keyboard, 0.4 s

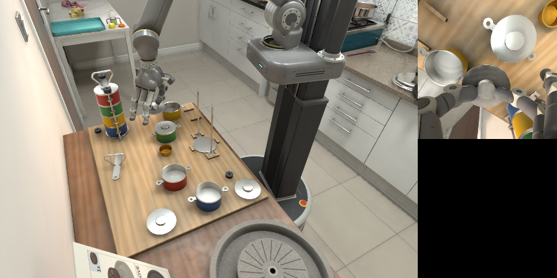R -214 590 906, -2 100 0, -46 -1 -89, 25, tips 0 -27 158, 30 98 175, 0 21 160, -30 100 174. Base. Camera 701, 1 64 77, 100 -1 0

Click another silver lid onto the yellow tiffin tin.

> d35 f3 w41 e15 x15
